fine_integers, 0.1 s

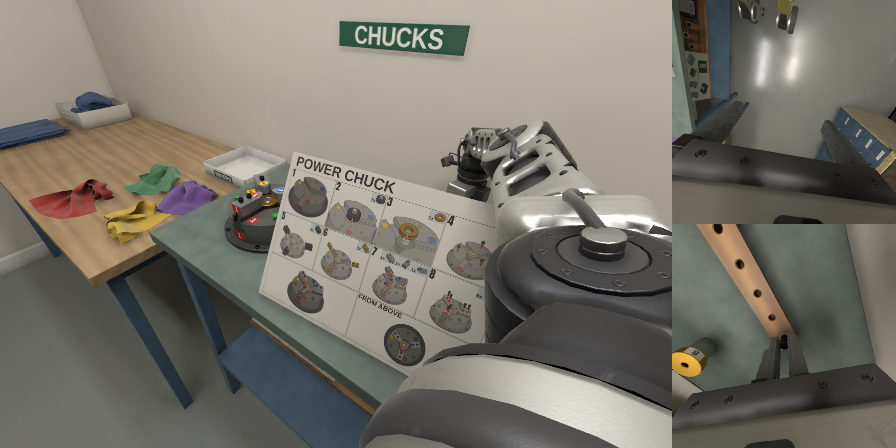R 233 -766 908, 0 0 -100, -26 -97 0, 12. L 357 188 1307, 0 0 -100, 0 100 0, 110. Base. Head -53 36. Camera 93 -70 1359, 49 -65 -58, -79 -61 0
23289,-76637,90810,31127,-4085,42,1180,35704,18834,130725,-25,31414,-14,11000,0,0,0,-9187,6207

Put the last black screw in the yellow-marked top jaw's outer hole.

23290,-76636,91710,31121,-4083,31,0,35705,18826,130708,-25,31415,-13,11000,9,1,0,-9175,6205
